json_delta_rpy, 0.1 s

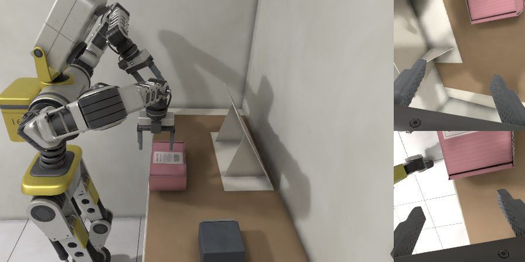R 361 -114 211, -3 1 -100, 100 0 -3, 90. L 343 130 339, 57 0 -82, -71 50 -50, 80. Base. Camera 391 -981 808, 10 85 -52, 99 -9 6

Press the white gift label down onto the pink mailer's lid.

{"right": {"position": {"x": -3.5, "y": -19.4, "z": 7.8}}}
